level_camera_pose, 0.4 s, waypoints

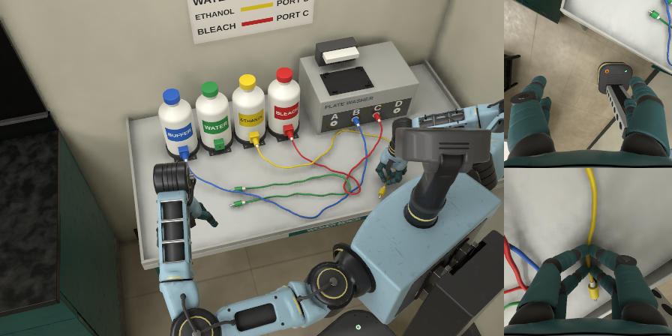R 412 1309 956, -1 100 0, 80 0 -59, 0, tips 19 -5 131, 19 6 131, -19 9 132, -19 -6 132. L -191 1008 581, 0 100 0, 79 0 62, 112, tips 19 66 131, 19 -66 131, -19 -66 131, -19 66 131. Base. Camera 1325, -3 79 61, 100 4 0
R603827489499600500580500441000t500500500i500500500m500500500r500500500 L452752395500600500579500562112t500500500i500500500m500500500r500500500 B500500500

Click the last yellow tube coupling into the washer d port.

R603828489499600500580500441032t500478499i500520499m500517499r500480499
